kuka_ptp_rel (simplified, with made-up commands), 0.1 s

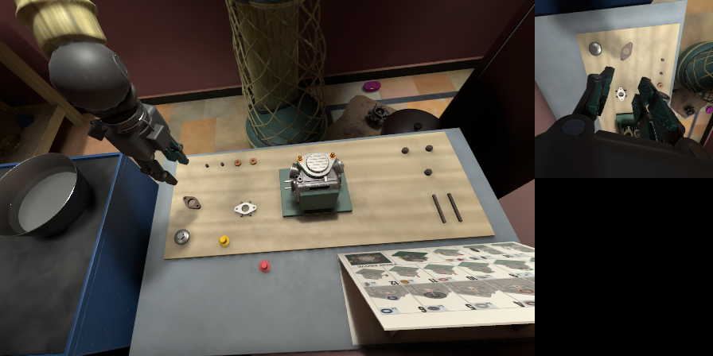R joints 141 35 -3 95 -35 -46 -49, 729 -541 235, 0 0 -100, -76 65 0, 40. Torso joints 743. Camera 1079 -404 670, -48 9 -87, 36 93 -10

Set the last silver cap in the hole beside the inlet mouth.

PTP_REL {A1 -1.39, A2 0.01, A3 0.13, A4 -1.06, A5 0.50, A6 0.44, A7 0.79}
